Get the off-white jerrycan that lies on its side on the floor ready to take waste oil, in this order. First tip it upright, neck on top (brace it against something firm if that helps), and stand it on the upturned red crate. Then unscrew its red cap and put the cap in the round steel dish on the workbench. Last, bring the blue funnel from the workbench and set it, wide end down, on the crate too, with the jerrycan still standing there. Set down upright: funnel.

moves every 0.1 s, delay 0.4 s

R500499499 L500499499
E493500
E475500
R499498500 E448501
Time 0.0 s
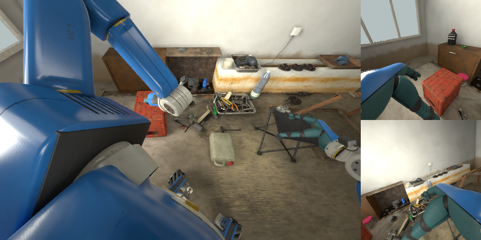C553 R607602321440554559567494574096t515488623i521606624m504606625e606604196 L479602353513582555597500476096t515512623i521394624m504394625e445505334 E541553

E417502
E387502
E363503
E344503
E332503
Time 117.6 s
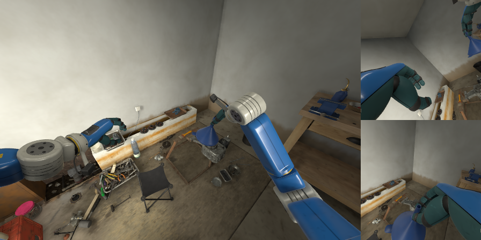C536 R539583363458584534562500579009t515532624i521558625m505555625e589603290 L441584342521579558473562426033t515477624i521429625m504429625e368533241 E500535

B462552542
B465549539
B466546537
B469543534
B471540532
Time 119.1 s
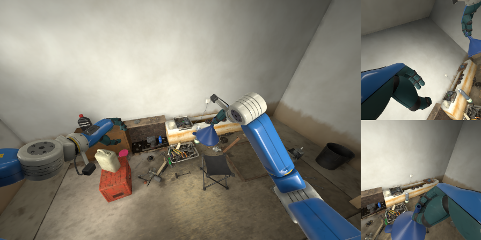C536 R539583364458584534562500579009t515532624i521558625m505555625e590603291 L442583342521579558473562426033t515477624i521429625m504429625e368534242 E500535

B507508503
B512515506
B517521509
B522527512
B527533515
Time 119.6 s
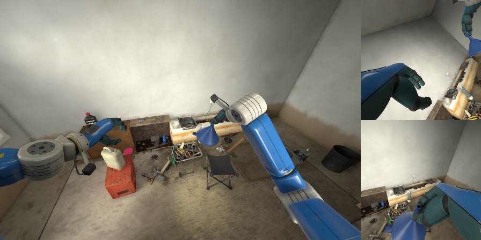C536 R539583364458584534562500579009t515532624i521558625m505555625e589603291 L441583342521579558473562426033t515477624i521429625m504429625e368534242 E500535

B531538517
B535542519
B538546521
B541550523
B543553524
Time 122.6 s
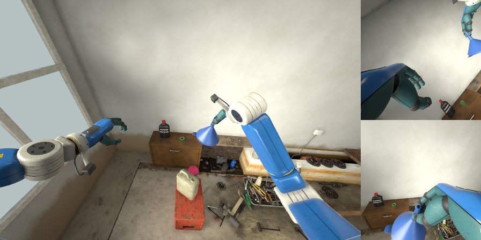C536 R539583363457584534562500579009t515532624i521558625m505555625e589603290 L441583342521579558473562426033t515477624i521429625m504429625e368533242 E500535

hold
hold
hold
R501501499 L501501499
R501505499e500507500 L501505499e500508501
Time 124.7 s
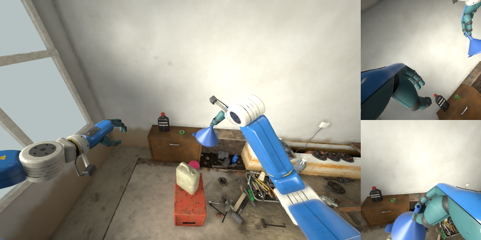C536 R538585363457584534562500579009t516532624i521558625m505555625e589604290 L441585342521579558473562426033t515477624i521429625m504429625e367534242 E500535

R500520499e500522501 L500521499e500523500
R500521499e500522501 L500522499e500523500
R501523499e500524500 L500522499e500525501
R501522499e500523500 L501521499e500524500
R501521499e500523500 L501521499e500524500
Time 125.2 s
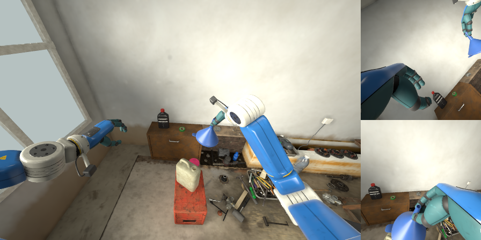C536 R538585363457584534562500579009t516532624i521558625m505555625e588604289 L441585342521579558473562426033t515477624i521429625m504429625e367535242 E500535

R501521499e500523500 L501521499e500524501
R501521499e499523500 L500522498e500524500
R500522499t501512497e500523500 L500521499e500524500
R500520499e500522501 L500520499e500523500
R501517499e500520503 L501517499e501520500
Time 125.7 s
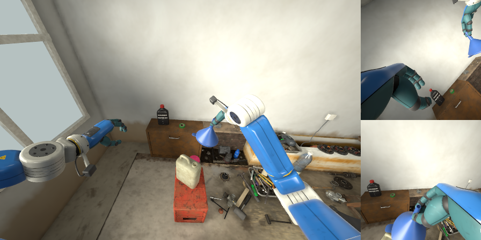C536 R538585363457584534562500579009t516532624i521558625m505555625e589604290 L441585342521579558473562426033t515477624i521429625m504429625e367534242 E500535

R501512499e499516503 L501512499e501516499
R501507499e499510502 L501506499e500511499
hold
hold
hold
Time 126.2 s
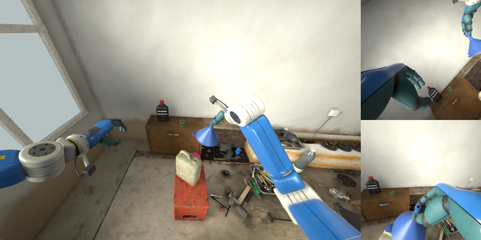C536 R538584363457584534562500579009t515532624i521558625m505555625e589603290 L441585342521579558473562426033t515477624i521429625m504429625e367534242 E500535

hold
E499503
E493521
E483549
E474574
E472580
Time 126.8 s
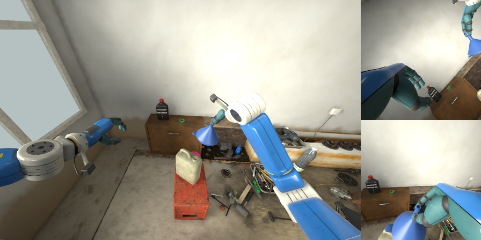C536 R538583364458584534562500579009t515532624i521558625m505555625e588603291 L441583342521579558473562426033t515477624i521429625m504429625e367533241 E500535

E479562
hold
hold
hold
hold
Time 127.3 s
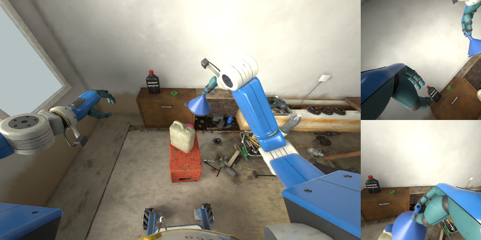C550 R527578369455584530555500584009t515532624i521558625m505555625e583598301 L431578339516579559479562424033t515477624i521429625m504429625e367528233 E495549

hold
hold
R491517490499504499500
R481536481498509498500
R475547475498511498500t502513496
R475546475498511498500t502512496i499491497 L500499499
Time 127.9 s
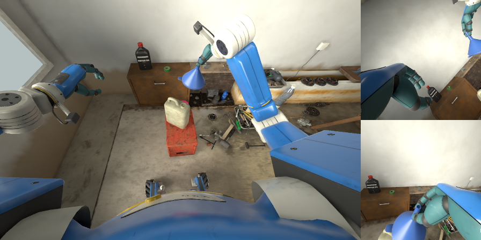C557 R521575372454584528551500586009t515532624i521558625m505555625e580595306 L427576338514579560482562423033t515477624i521429625m504429625e367526229 E493557

R475545476497511498500e483519487
R475546476497511497500
R475546476497511497500
R476546476497511498500
R476545476498511498500e471521477
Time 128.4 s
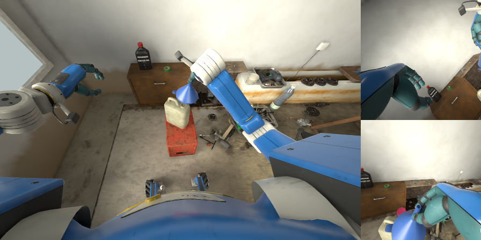C557 R511594363461586532564501577009t515533624i521558625m505555625e574604300 L427576338514579560482562423033t515477624i521429625m504429625e367526229 E493557

R477545478498511498500e469522473
R479547481498510498500
R482548486498508498500
R487550491498506499500
R491552496499504500500e493508484
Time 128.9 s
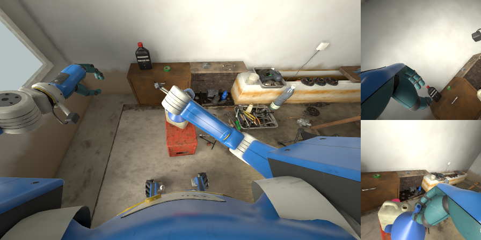C557 R499618351471589535578501563009t515533624i521558625m505555625e563613292 L427576338514579560482562423033t515477624i521429625m504429625e367526229 E493557

R496553501499502500500t501512496i500489496e498506488
R499554506500501500500t501514496i500488496m500497498e500504491
R501555508t502515495i499487495m500496498e499503492
R502554509t503516495e497502495
R502555509m500495498e494502497
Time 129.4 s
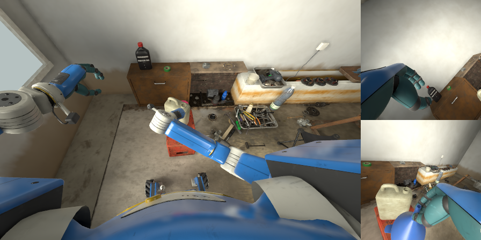C557 R492644347478591535585500553009t515533624i521558625m505555625e554620281 L427576338514579560482562423033t515477624i521429625m504429625e367526229 E493557

R501554509e490500499
R501552509e486499501
R501547508e484497503
R501536506e486497504
R501523504
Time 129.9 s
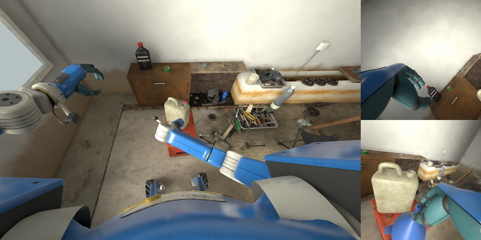C557 R492672351478591535585500553008t514533624i521558625m504555625e553622277 L427576338514579560482562423033t515477624i521429625m504429625e367526229 E493557

R501515504
R501513503t502513496i499490496m500497498
R501508502t501504499i500497499m500499499
Rt500499500i500501500m500501500
Rt500497500i500503500m500503500
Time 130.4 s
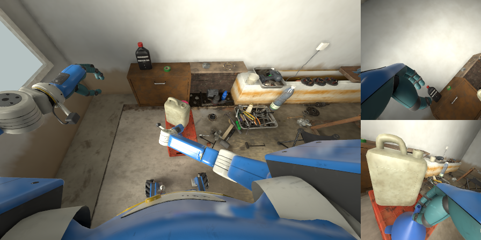C557 R492692354478591535585500553008t515533624i521558625m504555625e546621279 L427576338514579560482562423033t515477624i521429625m504429625e367526229 E493557

Rt500495500i500505500m500506500
Rt501489500i500513500m500514501
Rt501493500i500510500
Rt501497500i500506500
Rm500503500
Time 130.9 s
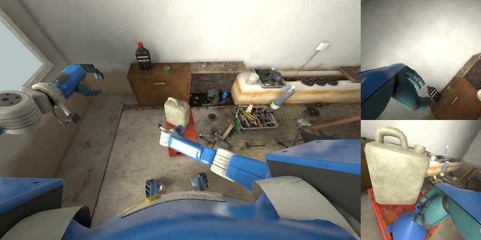C557 R492695355478591535585500553013t514530624i521560625m504557625e544620279 L427576338514579560482562423033t515477624i521429625m504429625e367526229 E493557

hold
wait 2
R503486493
R506473486t500494500i500506500m500506500
R508464482t500485500i500515500m500515500
R508461481e524506490
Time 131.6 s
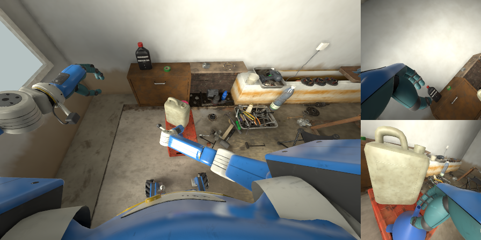C557 R492695355478591535585500553032t515523624i521570625m504570625e544620279 L427576338514579560482562423033t515477624i521429625m504429625e367526229 E493557

R507458479e522505491
R506455476e519504490
R506453475e515503490
R506452475e512502492
R506452475e510502494
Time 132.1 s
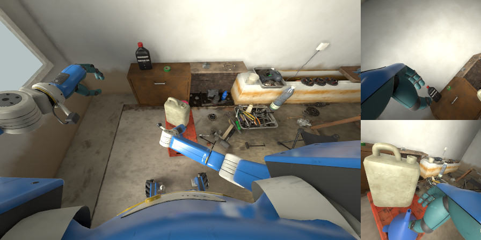C557 R495683349478591535585500553055t515512624i521583626m504583626e553623275 L427576338514579560482562423033t515477624i521429625m504429625e367526229 E493557

R505453475e506501496
R505453475e503500498
R505456477e501500500
R504471485
R502488494
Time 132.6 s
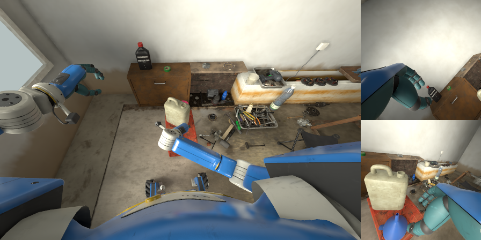C557 R497660337478591535585500553062t515508624i521585625m504585625e561624270 L427576338514579560482562423033t515477624i521429625m504429625e367526229 E493557

hold
hold
hold
hold
R500499500
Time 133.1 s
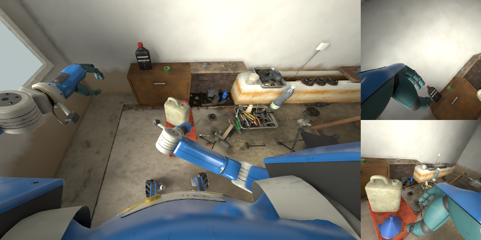C557 R499643328478591535585500553062t515508624i521585625m504585625e563625269 L427576338514579560482562423033t515477624i521429625m504429625e367526229 E493557

hold
hold
hold
hold
hold
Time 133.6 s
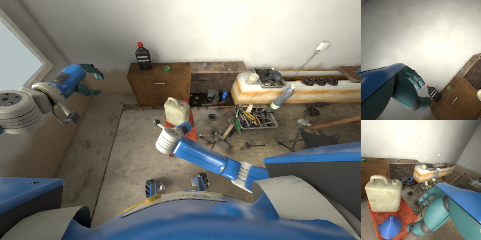C557 R499643328478591535585500553062t515508624i521585625m504585625e562625269 L427576338514579560482562423033t515477624i521429625m504429625e367526229 E493557

hold
hold
hold
hold
hold
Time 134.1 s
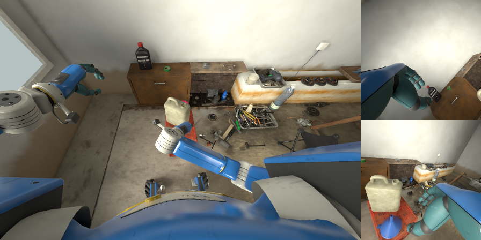C557 R499643329478591535585500553062t515508624i521585625m504585625e562624269 L427576338514579560482562423033t515477624i521429625m504429625e367526229 E493557

done
